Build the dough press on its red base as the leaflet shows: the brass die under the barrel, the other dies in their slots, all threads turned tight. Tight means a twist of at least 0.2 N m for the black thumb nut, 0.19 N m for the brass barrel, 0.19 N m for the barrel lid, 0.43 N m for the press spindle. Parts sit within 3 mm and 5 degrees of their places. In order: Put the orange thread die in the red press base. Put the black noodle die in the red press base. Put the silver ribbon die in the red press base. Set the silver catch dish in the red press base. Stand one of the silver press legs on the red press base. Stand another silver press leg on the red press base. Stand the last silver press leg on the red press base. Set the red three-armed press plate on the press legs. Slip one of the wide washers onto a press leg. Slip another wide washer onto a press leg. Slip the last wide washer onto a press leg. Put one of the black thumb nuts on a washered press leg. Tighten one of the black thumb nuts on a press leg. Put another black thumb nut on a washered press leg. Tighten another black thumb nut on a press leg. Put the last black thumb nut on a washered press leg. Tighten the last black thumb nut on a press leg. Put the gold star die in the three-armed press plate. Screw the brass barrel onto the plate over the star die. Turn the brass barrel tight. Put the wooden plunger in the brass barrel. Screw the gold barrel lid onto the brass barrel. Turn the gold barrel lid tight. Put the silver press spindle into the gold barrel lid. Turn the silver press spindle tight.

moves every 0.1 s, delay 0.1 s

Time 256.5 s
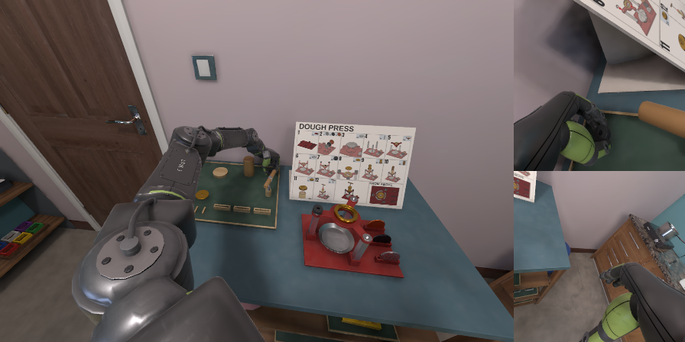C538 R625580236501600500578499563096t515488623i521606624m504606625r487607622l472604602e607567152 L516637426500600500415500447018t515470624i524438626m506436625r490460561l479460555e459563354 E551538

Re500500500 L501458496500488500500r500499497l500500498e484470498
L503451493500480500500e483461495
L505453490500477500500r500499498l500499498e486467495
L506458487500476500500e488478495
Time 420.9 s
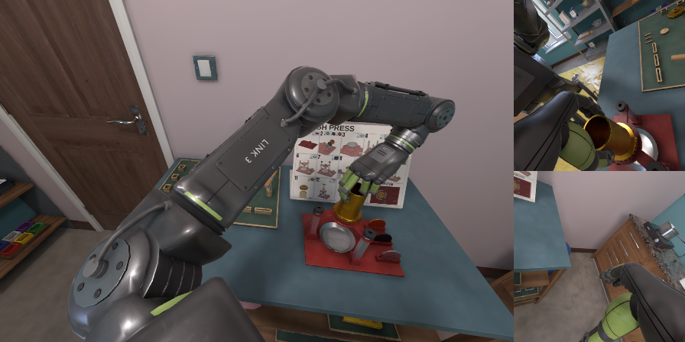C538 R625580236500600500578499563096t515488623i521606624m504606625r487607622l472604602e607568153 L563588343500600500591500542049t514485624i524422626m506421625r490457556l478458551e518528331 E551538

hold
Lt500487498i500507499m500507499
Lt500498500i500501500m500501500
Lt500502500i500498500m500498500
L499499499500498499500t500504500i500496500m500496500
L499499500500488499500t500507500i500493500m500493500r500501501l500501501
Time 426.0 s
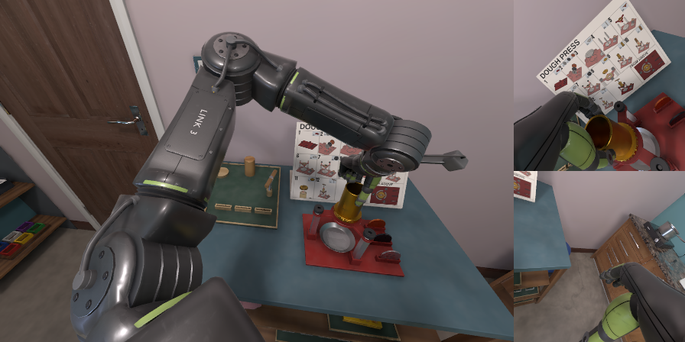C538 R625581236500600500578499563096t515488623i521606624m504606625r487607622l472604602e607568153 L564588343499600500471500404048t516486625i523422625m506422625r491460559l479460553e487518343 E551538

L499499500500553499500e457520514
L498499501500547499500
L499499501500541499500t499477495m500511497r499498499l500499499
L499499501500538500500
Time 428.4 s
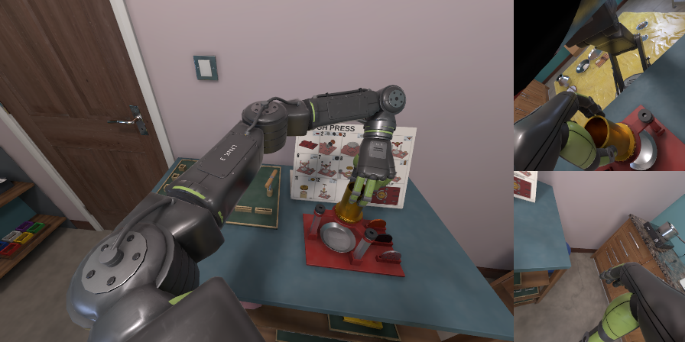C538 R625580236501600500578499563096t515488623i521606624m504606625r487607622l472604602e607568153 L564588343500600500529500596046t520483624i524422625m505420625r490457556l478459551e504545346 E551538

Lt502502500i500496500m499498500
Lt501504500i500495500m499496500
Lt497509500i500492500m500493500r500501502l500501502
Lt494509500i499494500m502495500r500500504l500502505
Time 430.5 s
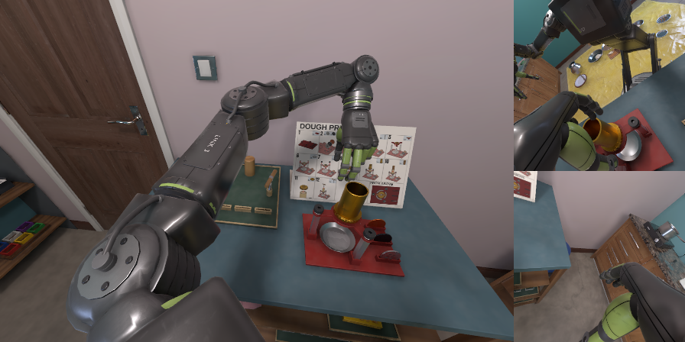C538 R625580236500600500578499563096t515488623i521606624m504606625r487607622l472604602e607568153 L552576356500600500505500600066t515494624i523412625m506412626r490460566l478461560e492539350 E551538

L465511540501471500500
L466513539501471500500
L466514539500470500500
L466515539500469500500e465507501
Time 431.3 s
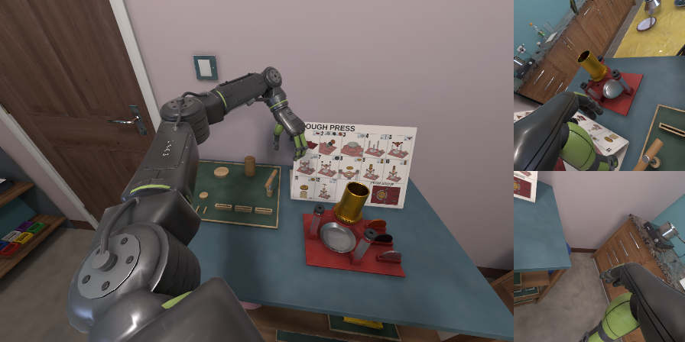C538 R625580236501600500578499563096t515488623i521606624m504606625r487607622l472604602e607568153 L523588391500600500424500564066t515494624i523412625m506412626r490460566l478461560e459546354 E551538

L467518538501470500500
L467519537501471500500
L468520536501472500500
L469521536501473500500
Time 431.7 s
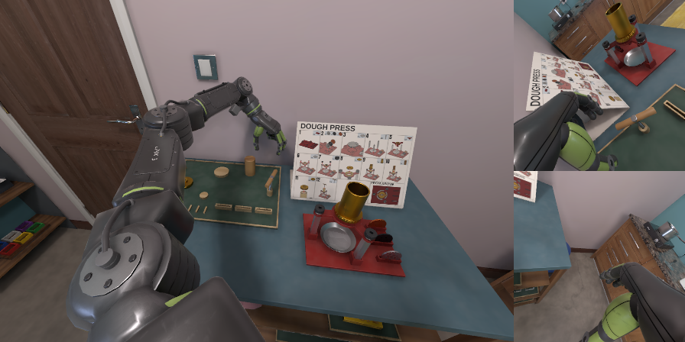C538 R625580236501600500578499563096t515488623i521606624m504606625r487607622l472604602e608568153 L509597408500600500403500523066t515494624i523412625m506412626r490460566l478461560e450550352 E551538

L470523535501475500500
L473524532501479500500
L480523523501487500500
L489518513501494500500
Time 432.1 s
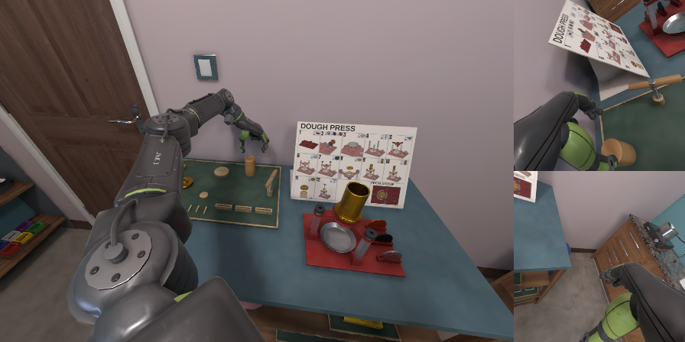C538 R626580236501600500578499563096t515488623i521606624m504606625r487607622l472604602e608568153 L495607424500600500401500485066t515494624i523412625m506412626r490460566l478461560e450555353 E551538

L495508505
L499501500
L500498498500500500500
hold
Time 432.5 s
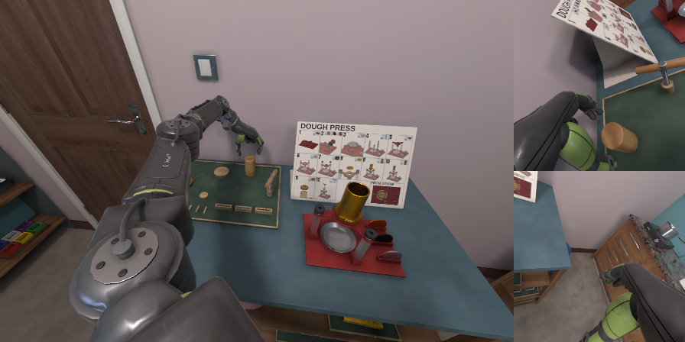C538 R625580236501600500578499563096t515488623i521606624m504606625r487607622l472604602e607568153 L492613428500600500402500480066t515494624i523412625m506412626r490460566l478461560e454558353 E551538

hold
hold
hold
L502498498
L503498498
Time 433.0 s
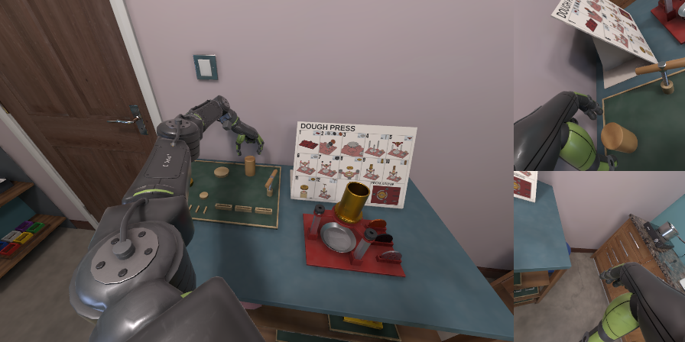C538 R625580236501600500578499563096t515488623i521606624m504606625r487607622l472604602e608568153 L492612428500600500402500480066t515494624i523412625m506412626r490460566l478461560e454558353 E551538

hold
hold
L500506498t500497500i500502500m500502500
L499514498t500495500i500505500m500505500
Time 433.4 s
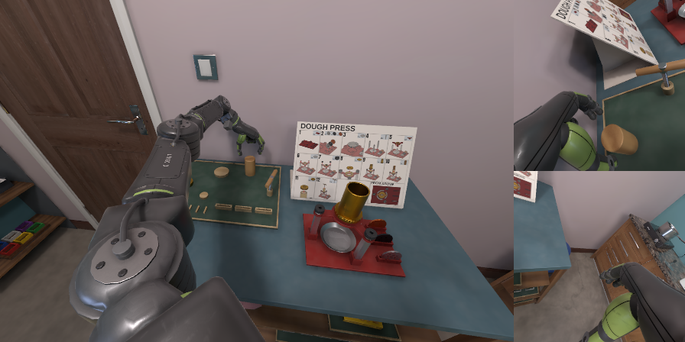C538 R625580236501600500578499563096t515488623i521606624m504606625r487607622l472604602e608568153 L493613428500600500402500480066t515494624i523412625m506412626r490460566l478461560e455558354 E551538

L499517499t500495500i500505500
L500516499t500495500i500505500m500505500
L500509498t500496500i500505500m501505500
Lt500496500i500505500m501505500
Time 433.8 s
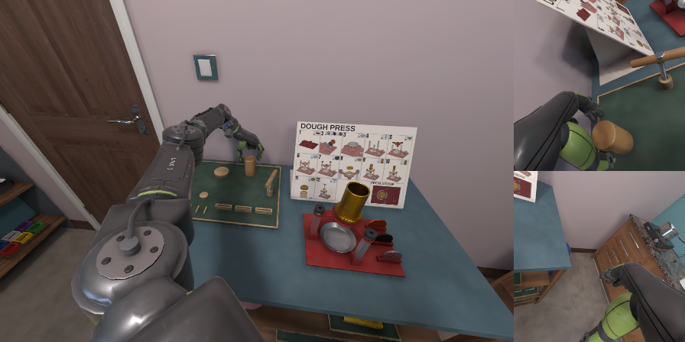C538 R625580236501600500578499563096t515488623i521606624m504606625r487607622l472604602e608568153 L493620428500600500402500480055t515488624i523418625m506418626r490460566l478461560e456562354 E551538

Lt500496500i500505500m500506500
Lt500496500i500505500m500506500
Lt500496500i500505500m500506500
Lt500496500i500505500m500506500
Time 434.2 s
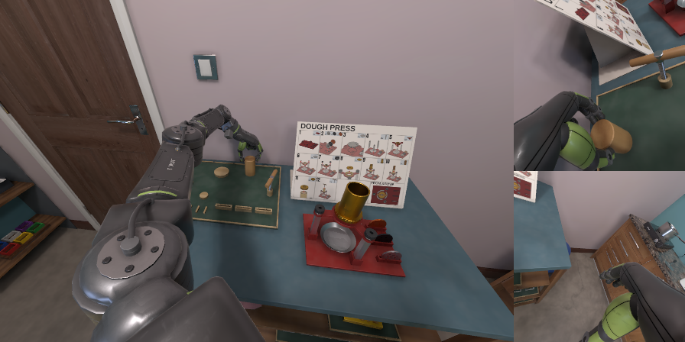C538 R625580236501600500578499563096t515488623i521606624m504606625r487607622l472604602e608568153 L493620428500600500402500480044t515484624i523425625m506425626r490460566l478461560e456562354 E551538

Lt499500500i500501500m500502499
Lt500492499i500503499m500504498r500500499l501500499
Lt501483497i499506499m500507497r500500497l501500497
Lt502478495i499508498m499510497
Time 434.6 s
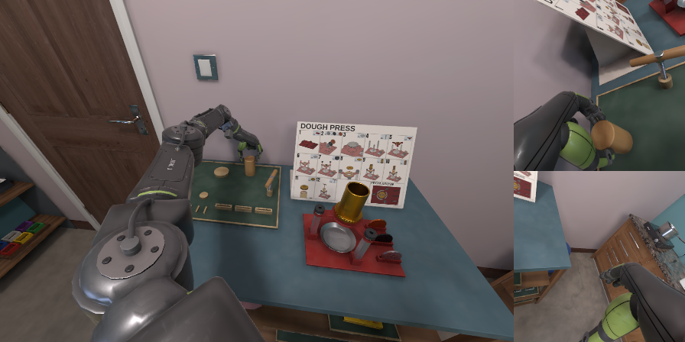C538 R625580236501600500578499563096t515488623i521606624m504606625r487607622l472604602e608568153 L493620428500600500402500480042t515484624i524427625m507427625r490460566l479461559e456562354 E551538

Lt501479496r500500497l501500497
L500498499t501479496i499510498m500511497r500500497l501499497
Li499511498
Lr500500497l500500498
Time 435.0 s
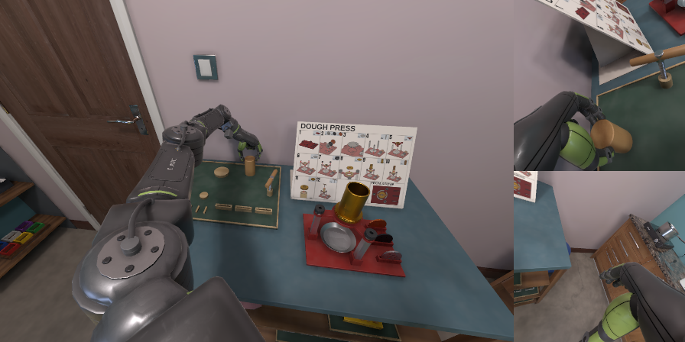C538 R625580236501600500578499563096t515488623i521606624m504606625r487607622l472604602e608568153 L493621428500600500402500480040t516482624i523427625m506427625r490460561l479461555e456562354 E551538

L500496498r500500497l500500498
L501485497e495489501
L503472495
L510463487i499510498r500499498l500499499
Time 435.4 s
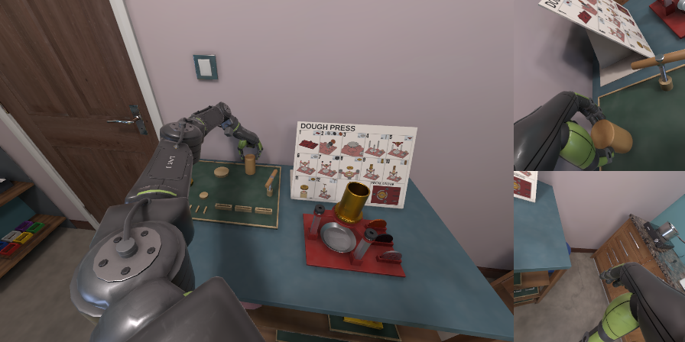C538 R625580236501600500578500563096t515488623i521606624m504606625r487607622l472604602e608568152 L493617427500600500402500480040t515482624i524427625m507427625r490460559l479460553e455560353 E551538

L517459478
L522460472
L525463469r499499499l500499499
L527466467
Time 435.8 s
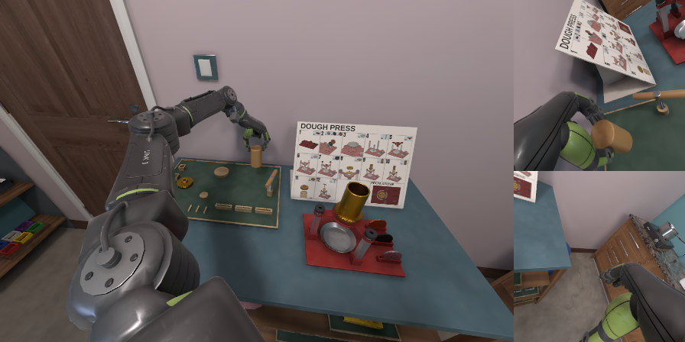C538 R626580236501600500578499563096t515488623i521606624m504606625r487607622l472604602e608568153 L501600418500600500402500479040t515482624i524427625m507427625r490459557l479459552e444552351 E551538

L527468466
L528470466r500498499
L528470465e497492498
L529471464e500491499
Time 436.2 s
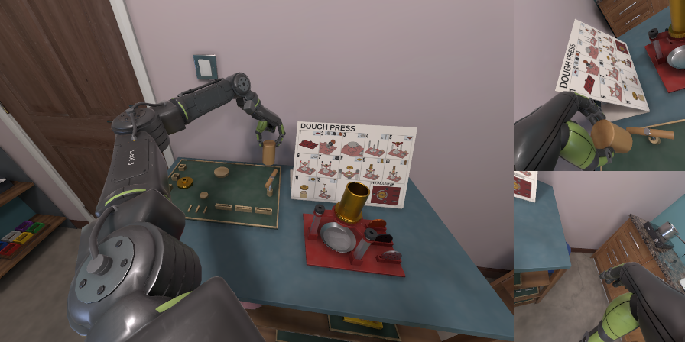C538 R626580236501600500578500563096t515488623i521606624m504606625r487607622l472604602e608568153 L513587404500600500402500479040t515482624i524427625m507427625r490457556l478459551e438550348 E551538

L529473464e503491500
L529474464e506491501
L529474464e509489502
L530474464
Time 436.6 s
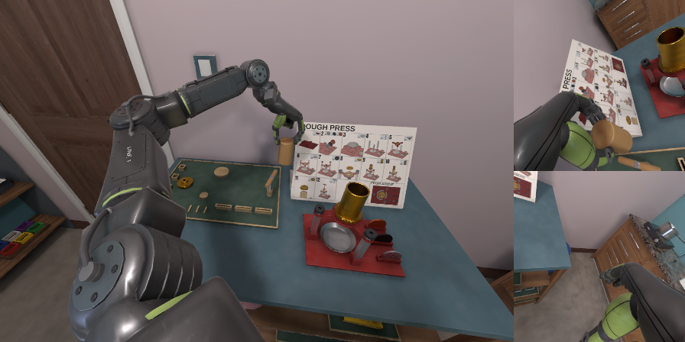C538 R625580236501600500578500563096t515488623i521606624m504606625r487607622l472604602e608568153 L526576388500600500402500479040t515482624i524427625m507427625r490457556l478459551e439546348 E551538

L530475463
L530477463
L530478463
L530478462
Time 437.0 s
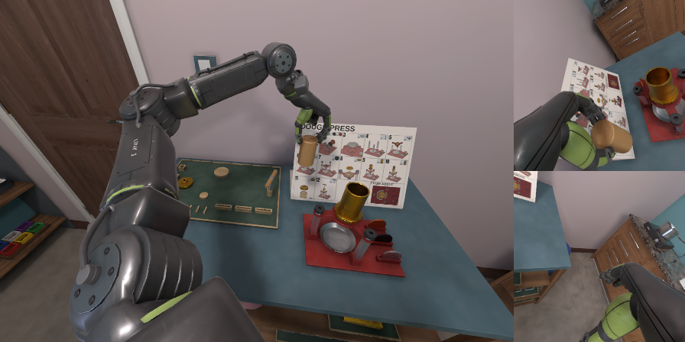C538 R625580236501600500578499563096t515488623i521606624m504606625r487607622l472604602e607568153 L539566373500600500402500479040t515482624i524427625m507427625r490457556l478459551e445541350 E551538

L530480462e523479500
L531481462
L531484461
L531490462
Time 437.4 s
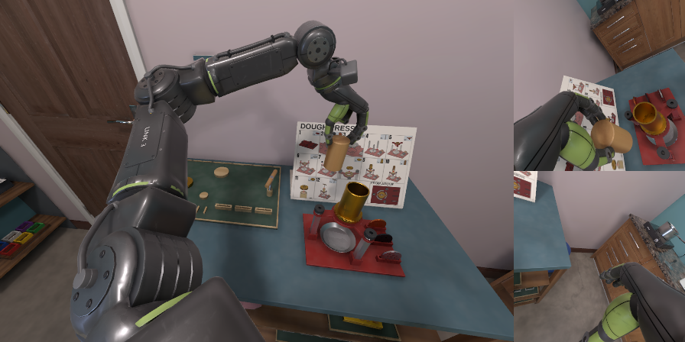C538 R625580236501600500578499563096t515488623i521606624m504606625r487607622l472604602e607568153 L553558356499600500402500479040t515482624i524427625m507427625r490457556l478459551e456532350 E551538

L529497464
L519507474e517492498
L510513486
L502509495
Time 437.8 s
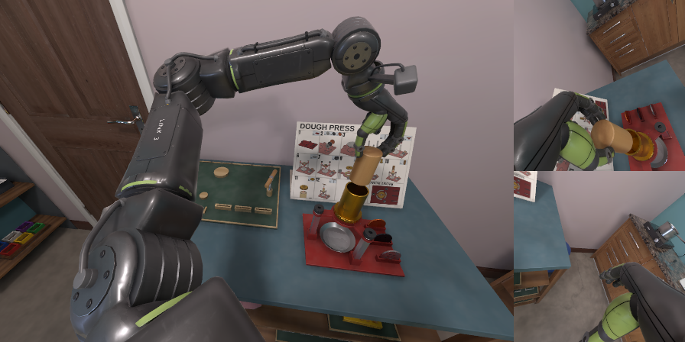C538 R625580236500600500578500563096t515488623i521606624m504606625r487607622l472604602e607568153 L564559343499600500402499479040t515482624i524427625m507427625r490457556l478459551e466527350 E551538

L499503499
hold
hold
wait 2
L498499500
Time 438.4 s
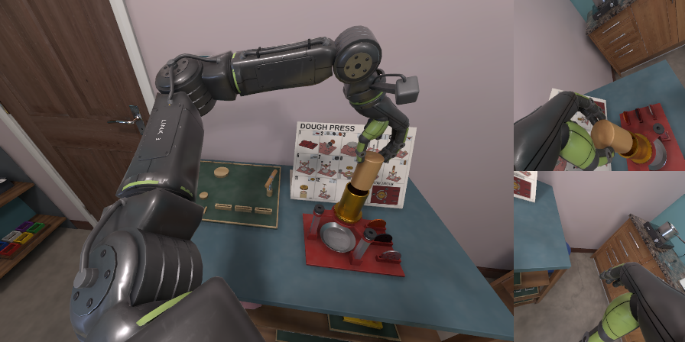C538 R625580236501600500578499563096t515488623i521606624m504606625r487607622l472604602e607568153 L565561343500600500402500479040t515482624i524427625m507427625r490457556l478459551e467527350 E551538

L497499500t502479495
hold
hold
hold
L499501499
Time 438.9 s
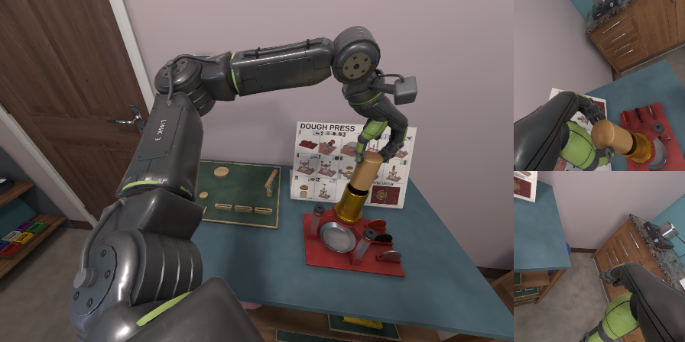C538 R625580236501600500578499563096t515488623i521606624m504606625r487607622l472604602e607568153 L564561343500600500402500479040t516482624i524427625m507427625r490457556l478459551e467527350 E551538

L498504498
L498506498
L498507499
L499508500
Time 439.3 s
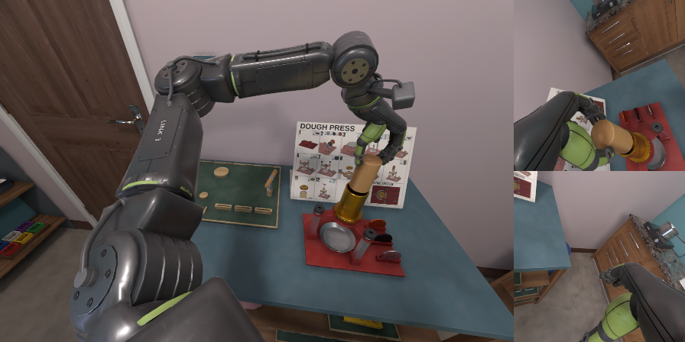C538 R625580236501600500578499563096t515488623i521606624m504606625r487607622l472604602e607568153 L564563342500600500402500479040t516482624i524427625m507427625r490457556l478459551e466528350 E551538

L499507500
L499504499
hold
hold
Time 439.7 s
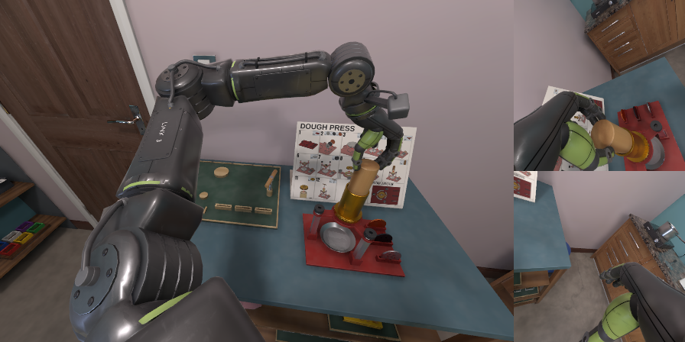C538 R625580236501600500578499563096t515488623i521606624m504606625r487607622l472604602e607568153 L564566342500600500402500479040t516482624i524427625m507427625r490457556l478459551e466529350 E551538

hold
L499509500
L499519500
L498525500
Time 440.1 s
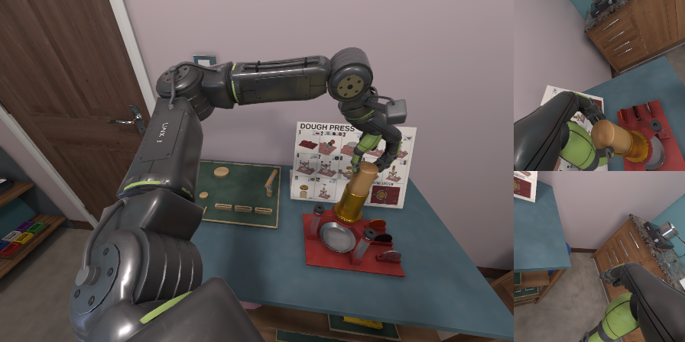C538 R625580236501600500578499563096t515488623i521606624m504606625r487607622l472604602e607568153 L564569342499600500402500479040t516482624i524427625m507427625r490457556l478459551e466530351 E551538

L499525500500500500500e499506502
L499523499
L499519499
L498511499
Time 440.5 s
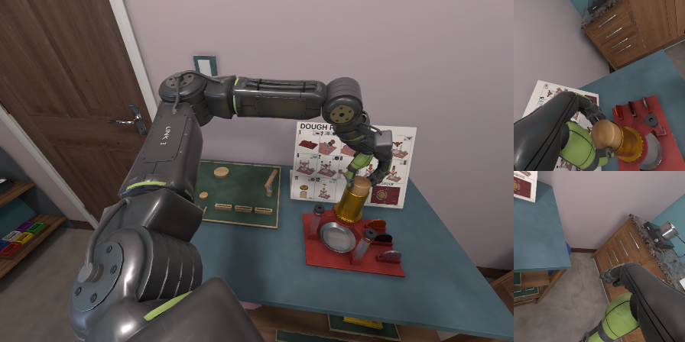C538 R625580236501600500578499563096t515488623i521606624m504606625r487607622l472604602e607568153 L564580342499600500402499479040t516482624i524427625m507427625r490457556l478459551e465533352 E551538

hold
L499500499
hold
Lt501484497i499508499m500508499
Lt500495500i500503500m500503500
Lt500501500i500499500m500499500
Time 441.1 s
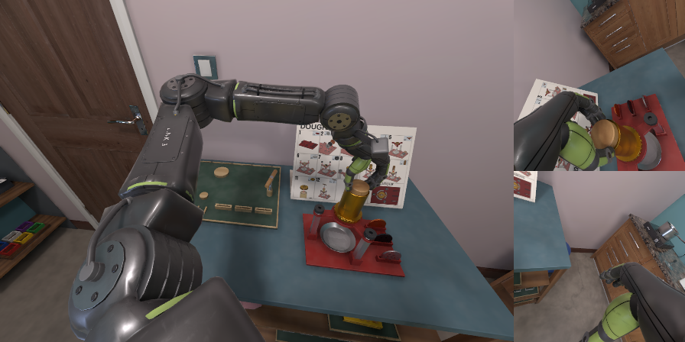C538 R625580236501600500578499563096t515488623i521606624m504606625r487607622l472604602e607568153 L564582342500600500402500479040t516482624i524427625m507427625r490457556l478459551e465535352 E551538

Lt500503500i500497500m500496500
Lt500504500i500494500m500494500
L499500500t500515499i500483500m500480500r500502504l500500503
L498499501t500519500i500479500m500472500r500501503l500501503
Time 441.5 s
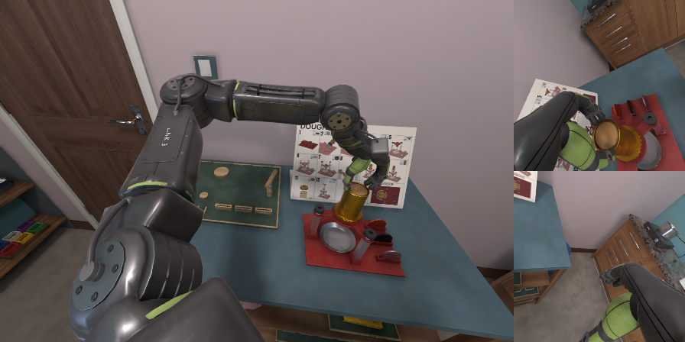C538 R625580236501600500578499563096t515488623i521606624m504606625r487607622l472604602e607568153 L564582342500600500402500479049t516487624i524422625m506424625r490457556l478459551e465535352 E551538

L496493505t500514500m500479499r500502507l501502506
L491486511m500494500r500501504
L481488524500498500500m500502500r500500504l500500503
L471494536500496500500r500500502l500500502
